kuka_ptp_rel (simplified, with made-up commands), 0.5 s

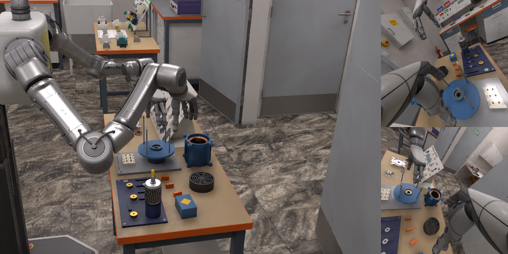R joints 31 48 -14 122 69 -87 -2, 590 -251 307, 0 0 -100, 62 79 0, 104, tips 9 -10 133, 25 112 135, 7 113 135, -11 113 131. L joints 34 40 -45 121 58 -65 3, 532 47 188, -4 -12 -99, -40 91 -9, 103, tips 9 8 134, 25 -111 135, 7 -111 135, -11 -44 71. Torso joints 851. Base. Camera 289 -1644 963, 21 88 -43, 98 -22 4

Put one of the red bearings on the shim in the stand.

R: PTP_REL {A1 0.05, A2 0.03, A3 0.03, A4 0.06, A5 0.05, A6 -0.06, A7 0.07}
L: PTP_REL {A1 -2.39, A2 7.96, A3 5.29, A4 4.82, A5 6.68, A6 -0.87, A7 -3.35}
L: GRIP(66.3)
L: SET_thumb({thumb_x 3.2, thumb_y -16.6, thumb_z 0.1})
L: SET_index({index_x -0.1, index_y 17.6, index_z 0.1})
L: SET_middle({middle_x 0.1, middle_y 17.8, middle_z 0.0})
